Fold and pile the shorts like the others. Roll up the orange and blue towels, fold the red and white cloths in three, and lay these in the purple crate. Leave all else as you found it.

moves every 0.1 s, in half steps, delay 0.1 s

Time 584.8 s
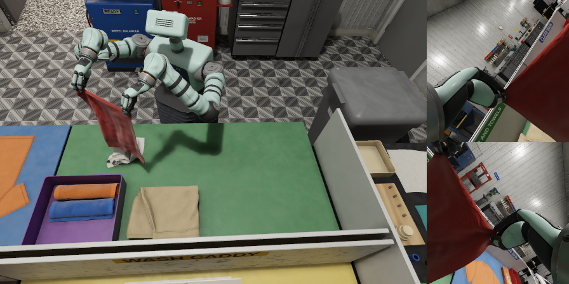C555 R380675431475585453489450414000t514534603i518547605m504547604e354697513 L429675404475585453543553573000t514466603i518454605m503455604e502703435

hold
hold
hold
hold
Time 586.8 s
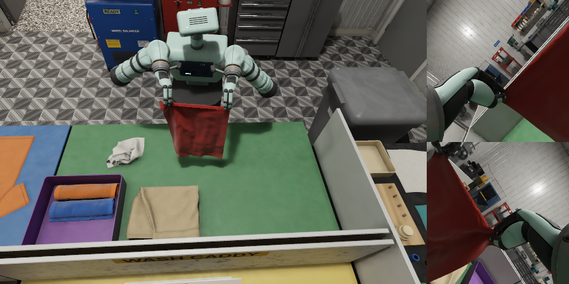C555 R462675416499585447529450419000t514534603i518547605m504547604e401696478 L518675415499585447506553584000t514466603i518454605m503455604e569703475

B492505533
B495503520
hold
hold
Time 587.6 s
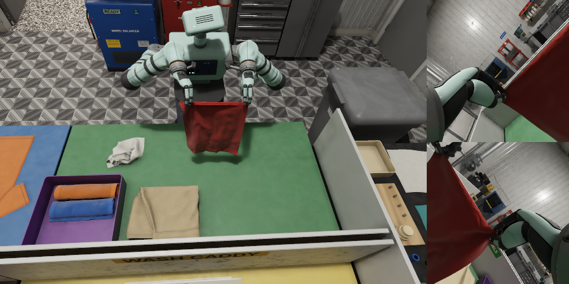C555 R481675418505585447538450422000t514534603i518547605m504547604e415697473 L537675423505585447497553585000t514466603i518454605m503455604e581703488

R501502487498502499500 L504502486498500499500
R505510471 L506508469
R505516461496502498500 L509514458496502500500
R506520454496504498500 L511520454
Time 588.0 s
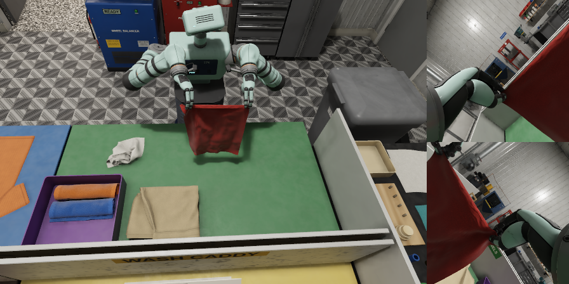C555 R482677414505584446537449422000t514534603i518547605m504547604e416698472 L538677418505584446497554584000t514466603i518454605m503455604e581704488

R509522453496504498500 L509522453496502500500
R507526452495504497500 L510526451494500499500
R504530453494504499500 L508530451494500499500
R504534453 L505532452
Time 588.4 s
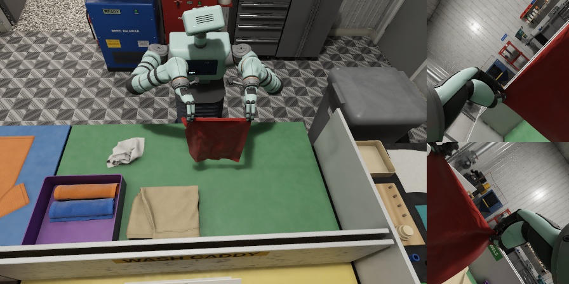C555 R484683403504583444533446423000t514534603i518547605m504547604e419702471 L539683407504582444498556582000t514466603i517454605m503455604e580709486

R502536454496502498500 L503536455
R502538459 L504538458496500498500
R501538465 L504538462
R501538470497500501500 L504538469497500501500
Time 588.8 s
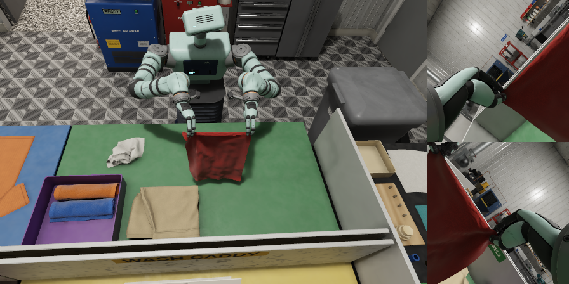C555 R485691393504582443532445423000t514534603i518547605m504547604e421707470 L540691396504582442499558582000t514466603i517454605m503455604e578713485

R501532474 L503532475
R500524482 L504526482
R499512493 L503512493
R498504504 L501504503
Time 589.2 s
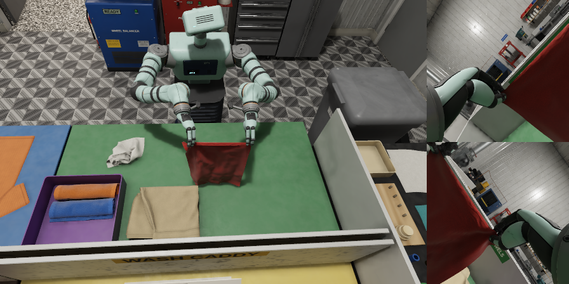C555 R485698387504581442533444424000t514534603i518547605m504547604e422711469 L541698391504581442498558581000t514466603i517454605m503455604e577717485

R499506513 L500506513
R497512521502500501500 L501512522503500499500
R497518525504500500500 L501518527504500500500
R498522528 L500520529
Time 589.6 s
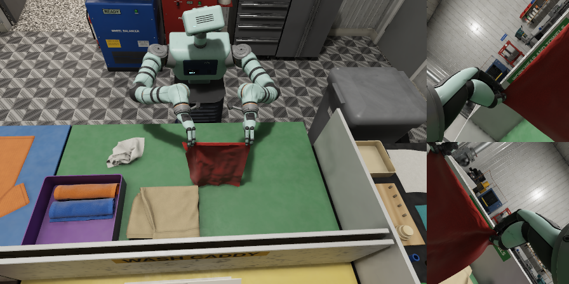C555 R485701390504582443533445423000t514534603i518547605m504547604e421713469 L540701394504582443498558582000t514466603i517454605m503455604e578719485

R499524530504500500500 L502524529504500500500
R498524532506500501500 L501526531504500500500
R497526534 L501526536506500501500
R496528536504500500500 L500528538506500501500
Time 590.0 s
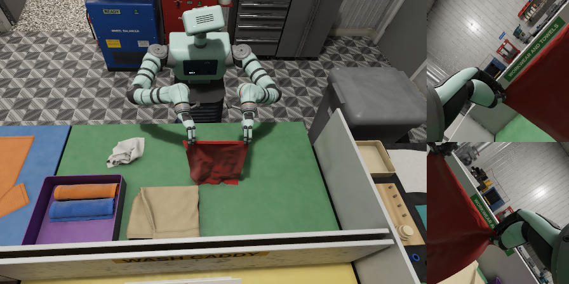C555 R484707396504584445533447422000t514534603i518547605m504547604e417717469 L540707400504583445498555583000t514466603i517454605m503455604e582723487

R496532538506500501500e480516504 L500530538506500501500
R496532540506500501500 L499532539506500501500e520518514
R496534540508500502500 L498532541506500501500
R498534541508500502500 L500534542507498499500
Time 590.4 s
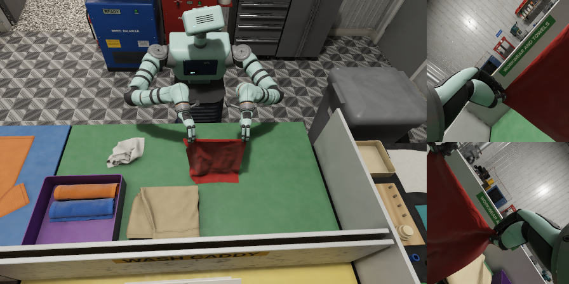C555 R484714404504586448533450420000t514534603i518547605m504547604e413721470 L539714408503585448498552585000t514466603i517454605m503455604e586728490

R497536543506500501500 L499536544507500499500
R495536544506500501500 L499536544506500501500
R497536545506500501500 L499536544508500502500
R497538545509500500500 L498538546509500500500
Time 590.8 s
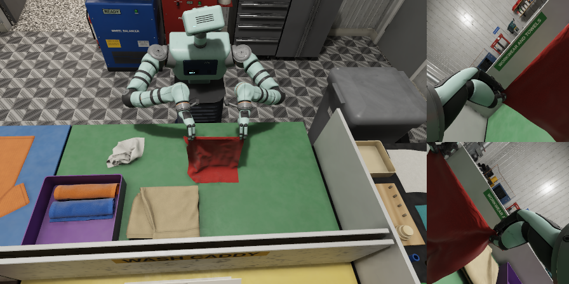C555 R483723413503588452533454418000t514534603i518547605m504547604e409725472 L539723417503588452498548588000t514466603i517454605m503455604e590733494

R497538545509500500500 L500538547507500499500
R497538545508500502500 L500538547509500500500
R497538545511500501500 L498538546511500501500
R497538545513500501500 L499538544513500501500
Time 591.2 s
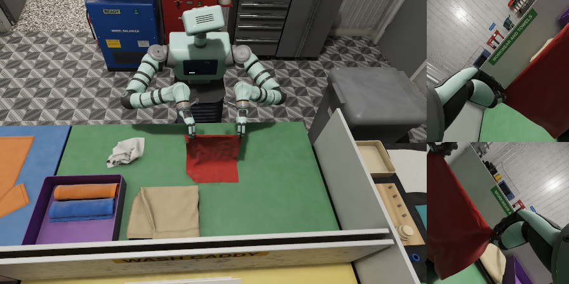C555 R483732423503590457533459415000t514534603i518547605m504547604e406730473 L538732426503590457498543590000t514466603i517454605m503455604e594737498

R497538545513500501500 L499536544513498500500
R497536543513500501500 L499536544513498500500
R497538543513500501500 L499536544513500501500
R497536543513500501500 L499536544513500501500
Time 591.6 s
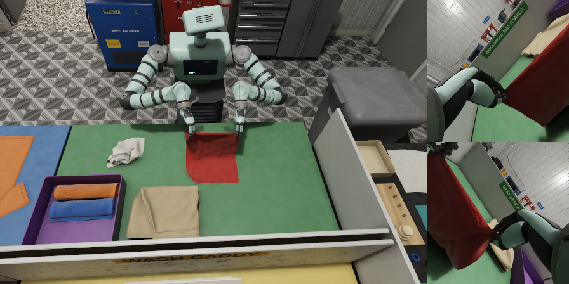C555 R482741432502594466533467412000t514534603i518547605m504547604e404734475 L538741435502594466497535594000t514466603i517454605m503455604e596740501

R496536542513500501500 L499536544512500499500
R496534540513500501500 L498536541512500499500
R497532539511500501500 L499532539513500500500
R496532538511500501500 L499532539513500501500
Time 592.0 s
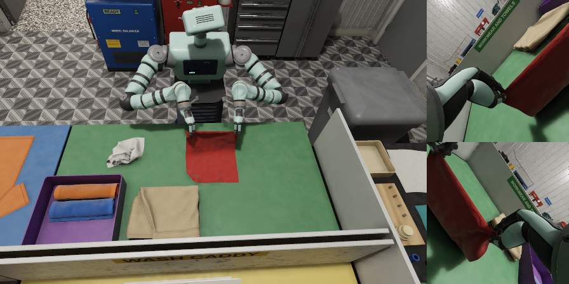C555 R481749441502596474534475409000t514534603i518547605m504547604e402737476 L537749444502596473497527596000t514466603i517454605m503455604e599743504

R496532536513500500500 L500530538513500501500
R497530534515500501500 L499530535513500500500
R498528532514500502500 L500528533513500500500
R496526531513500501500 L501526531513500500500
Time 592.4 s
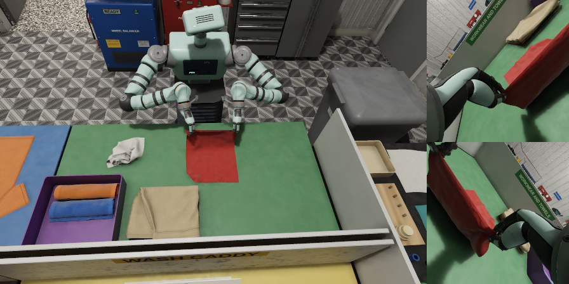C555 R481757448502599483534483407000t514534603i518547605m504547604e401740478 L537757452501598482497518598000t514466603i517454605m503455604e600745507

R497522530511500501500 L500522529511500501500
R497520525511500501500 L499520526509500500500
R498520523509500500500 L500518524509500500500
R497516521506500501500 L501514521509500500500
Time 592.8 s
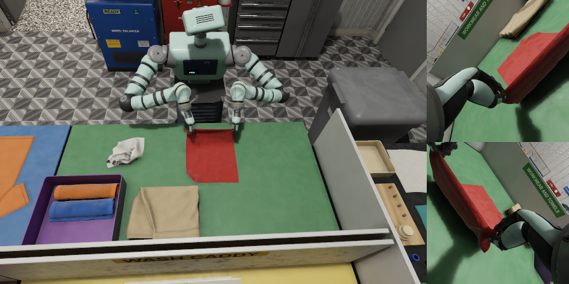C555 R481762454501600491534491406000t514534603i518547605m504547604e400741478 L536762458501599490497510599000t514466603i517454605m503455604e602745509

R499506513 L501508512
R500498504502500501500
R499496502
L501496503
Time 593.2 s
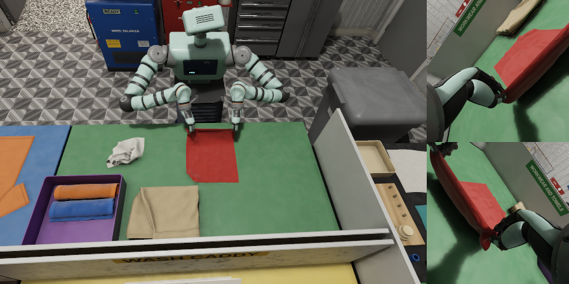C555 R480764456501600493534493406000t514534603i518547605m504547604e400742479 L536764460501600493497507600000t514466603i517454605m503455604e602746510

hold
R499498497503500499500 L501498498503500499500
R499500488506500501500 L501500489506500501500
R499500479511500501500 L502500481511500501500
R500500476511500501500 L502500477511500501500
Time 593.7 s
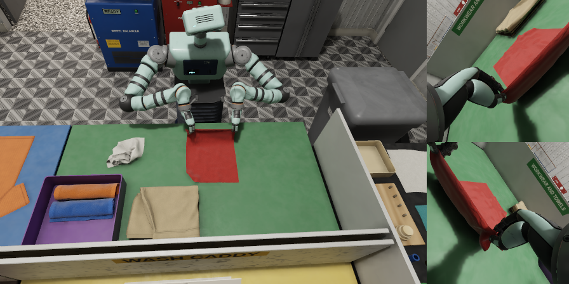C555 R480764455500600496534496406000t514534603i518547605m504547604e400742479 L536764459500600495497505600000t514466603i517454605m503455604e602745509

R500502476513500501500 L501502474513500500500
R499504473515500501500 L501504474515500501500
R500506471515500501500 L502504472515498501500
R501506470517500501500 L503506470515500501500
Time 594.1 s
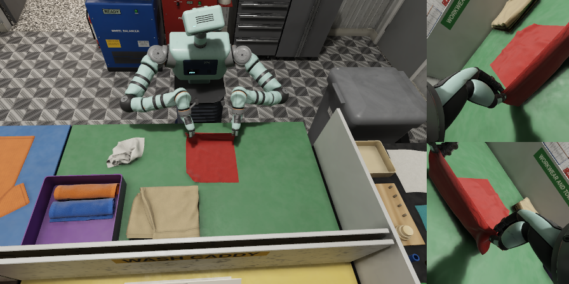C555 R481765450500600504534504406000t514534603i518547605m504547604e401741478 L536765454500600504497496600000t514466603i517454605m503455604e599744506

R502506468518500500500 L504506469517500501500
R500508467518500500500 L504508469519500502500
R499510469517500501500 L504510469520500500500
R501512470519500502500 L504512469518500500500
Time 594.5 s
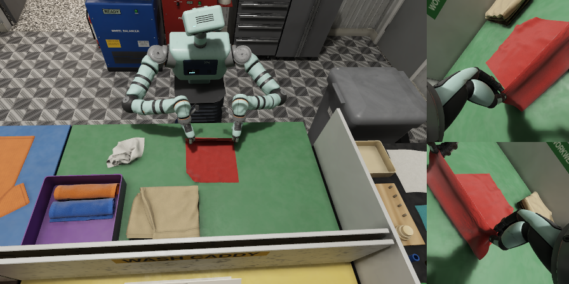C555 R481768443499598519534519408000t514534603i518547605m504547604e404741477 L537768446499598519497481598000t514466603i517454605m503455604e595743501

R501514470520500500500 L503514470517500501500e470508479
R502516472520500500500 L504516473519500502500
R501518474519500502500 L503518475520500500500
R500518476517500501500 L503518475518500500500
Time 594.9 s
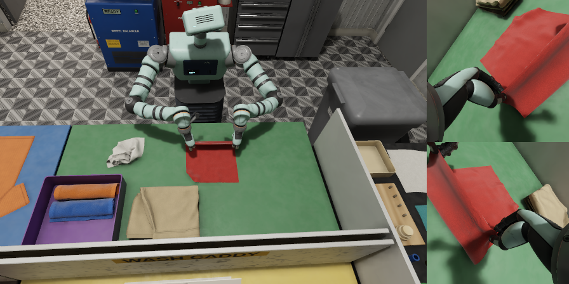C555 R481772436498594534533533412000t514534603i518547605m504547604e410741475 L537772440498594534498466594000t514466603i517454605m503455604e590743497

R500520476518500500500 L504518478517500501500
R501520478518500500500 L503520479517500501500
R500518482517500501500 L502520481517500501500
R499518484514500502500 L503518484515500501500
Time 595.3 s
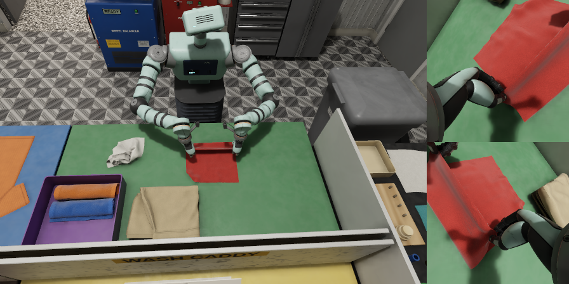C555 R482776431498588547533545417000t514534603i518547605m504547604e416741473 L538776435497588547498453588000t514466603i517454605m503455604e584743492

R500518487514498502500 L504516486513500500500
R501516489513498500500 L502516490513500500500
R500516491511500501500 L502516492513500500500
R499514493511500501500 L502512492511500501500
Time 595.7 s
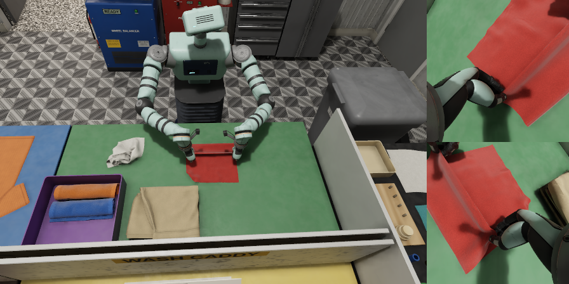C555 R482781428496582557533555423000t514534603i518547605m504547604e422741472 L538781432496582557498443582000t514466603i517454605m503455604e577742489

R500508496 L502506496506500501500
R500500500502500501500 L502502501
hold
L503496504
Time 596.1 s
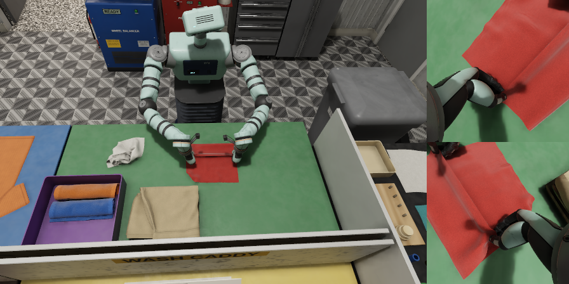C555 R482783427496579562533559426000t514534603i518547605m504547604e426740472 L538783430496579562499438579000t514466603i517454605m503455604e574742488

hold
R499496502496502500500 L501496503496500500500
R499496502487504500500 L501494503487504500500
R497496501481506502500 L501494503481506502500
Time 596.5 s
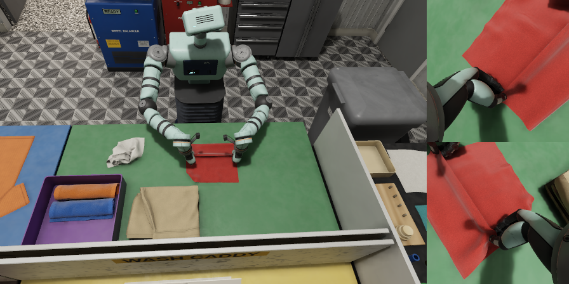C555 R482783427496579561532558425000t514534603i518547605m504547604e425741472 L538783430496580561499439580000t514466603i517454605m503455604e574742488

R499494502479508503500 L501494503479506503500
R499494502479508503500 L502494501479508503500i500505498
R499494502479506503500 L502494501479508503500t499499500i500502499m500499501
R499494502479506503500t500504499 L499496502479508503500t499503501i500498500m500496501
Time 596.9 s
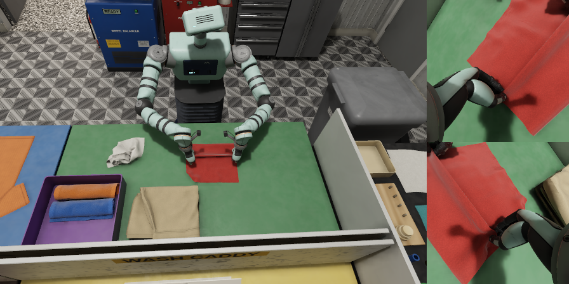C555 R482783426498588548527547416000t514534603i518547605m504547604e420742473 L538783430498588548504452588000t514466603i518454605m503455604e579746491

R499496502479508501500t499500500i500497499m500500501 L499496502479506503500t498505501i500497500m500496501
R499496502479506501500t499495501i500502500m500503501 L502494501479504501500t498506502i500496501m500495501
R499496502482502500500t499494502i500504501 L501494503482502500500t499504501
R501496503483500499500t499493501i500506501m500504500 L499496502482502500500t500503500i500497500m500497500e504522515
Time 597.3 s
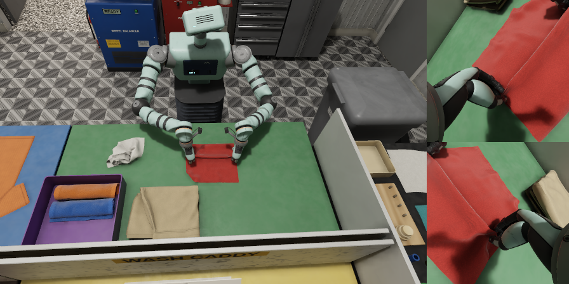C555 R482783425498594533522533408002t514533603i518547604m504548605e416743474 L538783429498594534509467594007t513470604i518451605m503451605e584749495

R499496502481500498500t499496501i500504501 L499496502480500500500
R500494500480500500500t500495500i500504500m500504500 L499496502480500500500t500504500i500497500m500497500
R500496500478500499500t500497500 L498496499478500499500i500497500m500497500
R501496498478500499500t500495500i500504500m500504500 L499496497478500499500t500505500i500495500m500495500
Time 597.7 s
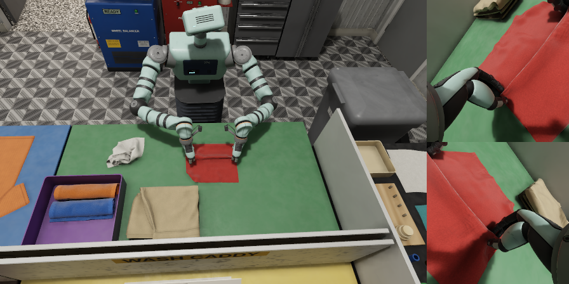C555 R482783425499598520522520404014t513526605i518553605m504553605e413745475 L538783428498598520509480598013t513473604i518448605m503448605e586753499

R501496498478500499500m500503500 L501496498478500499500
R499496497481500498500t500495500i500505500m500505500 L501496498481500498500t500505500i500496500m500496500
R499496497485500499500 L499496497485500499500i500497500m500497500
R499496497487500500500t500496500i500504500m500504500 L499496497487500499500t500505500i500495500m500495500
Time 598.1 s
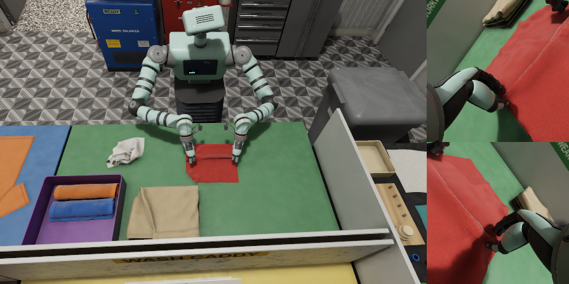C555 R483783423500600504522504403023t512521605i518557605m504557605e410748477 L538782427500600504509496600023t512478604i518443605m503443605e588757503

R499496497489500499500t500496500i500504500m500504500 L499496497489500499500
R500492496492500498500t500496500i500504500 L497490496491500500500t500504500i500496500m500496500
R500482496m500502500 L500482496i500498500m500498500
R500474496t500498500i500502500m500502500 L501476494t500502500i500498500m500498500
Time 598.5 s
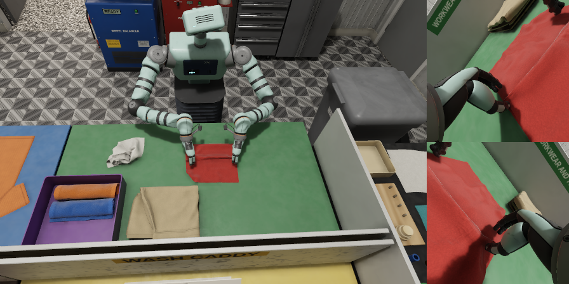C555 R483782422501600496522496403033t512517605i518562605m504562605e410749478 L538782425500600496509504600033t512483604i518438605m503438605e588758504

R500474496 L501472494
R500474496t500498500i500501500m500502500 L500472496t500502500m500499500
R498472495i500501500 L500474496i500499500m500499500
R499478497 L499478497
